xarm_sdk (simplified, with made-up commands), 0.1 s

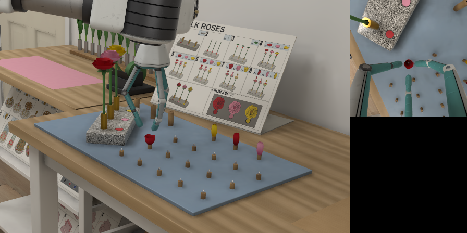R 526 -216 76, 0 0 -100, 71 -71 0, 35, tips 0 -24 199, 21 12 200, -21 12 199. Base. Camera -320 -1257 515, 64 71 -30, 76 -65 5
arm.set_servo_cartesian([526.2, -216.5, 76.3, 179.9, 0.3, 45.1])
arm.set_gripper_position(171)
arm.move_thumb(0.0, -24.1, 199.3)
arm.move_index(20.9, 12.0, 199.6)
arm.move_middle(-20.6, 11.8, 199.5)
base.move(0.0, 0.0, 0.0)

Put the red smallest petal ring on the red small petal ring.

arm.set_servo_cartesian([526.1, -216.7, 74.1, 179.9, 0.2, 45.1])
arm.move_thumb(0.0, -23.8, 199.3)
arm.move_index(20.9, 12.1, 199.6)
arm.move_middle(-20.6, 11.9, 199.4)
base.move(0.0, -0.2, 0.0)
